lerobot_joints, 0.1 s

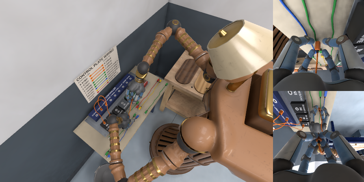R joints 33 103 -94 126 93 -50 -36, 520 104 303, 5 50 -87, -65 68 35, 9, tips 0 -14 178, 15 0 178, 0 15 178, -13 0 178. L joints 69 64 -104 116 83 -75 -104, 525 182 38, -12 -43 -90, 86 41 -31, 43, tips 0 31 179, 31 0 178, 0 -31 179, -31 1 178. Torso joints 393. Base. Camera 230 510 1221, 28 -46 -84, -86 -50 -1
{"right_j1.pos": 33.3, "right_j2.pos": 102.9, "right_j3.pos": -93.7, "right_j4.pos": 125.7, "right_j5.pos": 93.4, "right_j6.pos": -49.7, "right_j7.pos": -36.3, "right_grip.pos": 5, "right_thumb_x.pos": 0.0, "right_thumb_y.pos": -14.1, "right_thumb_z.pos": 177.6, "right_index_x.pos": 15.4, "right_index_y.pos": 0.1, "right_index_z.pos": 178.2, "right_middle_x.pos": 0.2, "right_middle_y.pos": 14.5, "right_middle_z.pos": 177.6, "right_ring_x.pos": -13.1, "right_ring_y.pos": 0.3, "right_ring_z.pos": 177.9, "left_j1.pos": 68.6, "left_j2.pos": 64.3, "left_j3.pos": -104.1, "left_j4.pos": 115.8, "left_j5.pos": 82.7, "left_j6.pos": -74.7, "left_j7.pos": -104.1, "left_grip.pos": 22, "left_thumb_x.pos": 0.0, "left_thumb_y.pos": 31.2, "left_thumb_z.pos": 178.6, "left_index_x.pos": 31.2, "left_index_y.pos": 0.0, "left_index_z.pos": 178.5, "left_middle_x.pos": -0.1, "left_middle_y.pos": -31.3, "left_middle_z.pos": 178.6, "left_ring_x.pos": -31.0, "left_ring_y.pos": 0.5, "left_ring_z.pos": 178.3, "t1.pos": 393.4, "forward.pos": 0.0, "left.pos": 0.0, "turn_left.pos": 0.0}

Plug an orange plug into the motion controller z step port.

{"right_j1.pos": 33.3, "right_j2.pos": 103.0, "right_j3.pos": -93.6, "right_j4.pos": 125.8, "right_j5.pos": 93.5, "right_j6.pos": -49.7, "right_j7.pos": -36.3, "right_grip.pos": 0, "right_thumb_x.pos": 0.0, "right_thumb_y.pos": 15.0, "right_thumb_z.pos": 156.0, "right_index_x.pos": -27.2, "right_index_y.pos": 0.1, "right_index_z.pos": 143.5, "right_middle_x.pos": 0.2, "right_middle_y.pos": -25.8, "right_middle_z.pos": 144.3, "right_ring_x.pos": 28.3, "right_ring_y.pos": 0.1, "right_ring_z.pos": 143.5, "left_j1.pos": 65.5, "left_j2.pos": 66.1, "left_j3.pos": -103.9, "left_j4.pos": 114.7, "left_j5.pos": 83.5, "left_j6.pos": -76.9, "left_j7.pos": -109.8, "left_grip.pos": 22, "left_thumb_x.pos": 0.0, "left_thumb_y.pos": 31.6, "left_thumb_z.pos": 178.9, "left_index_x.pos": 31.4, "left_index_y.pos": -0.6, "left_index_z.pos": 178.2, "left_middle_x.pos": -0.2, "left_middle_y.pos": -31.2, "left_middle_z.pos": 178.6, "left_ring_x.pos": -31.1, "left_ring_y.pos": 0.4, "left_ring_z.pos": 178.4, "t1.pos": 393.4, "forward.pos": -0.1, "left.pos": 0.0, "turn_left.pos": 0.0}
